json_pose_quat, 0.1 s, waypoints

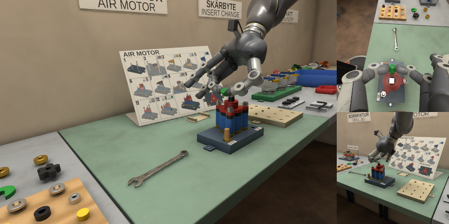R 479 -3 140, 1 68 -73, 100 -1 0, 13, tips 0 -20 158, 30 103 172, 0 16 160, -30 103 172. Base. Camera 160 424 250, 76 -58 -28, -62 -78 -7
{"arm": {"position": [0.479, -0.003, 0.140], "rotation": [0.257, -0.660, -0.656, -0.259], "gripper": 0.013, "thumb": [0.000, -0.020, 0.158], "index": [0.030, 0.103, 0.172], "middle": [0.000, 0.016, 0.160], "ring": [-0.030, 0.103, 0.172]}, "base": [0.000, 0.000, 0.000]}

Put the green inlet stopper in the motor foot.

{"arm": {"position": [0.479, -0.010, 0.140], "rotation": [0.260, -0.658, -0.657, -0.261], "gripper": 0.000, "thumb": [0.000, -0.017, 0.157], "index": [0.030, 0.107, 0.170], "middle": [0.000, 0.013, 0.159], "ring": [-0.030, 0.107, 0.170]}}
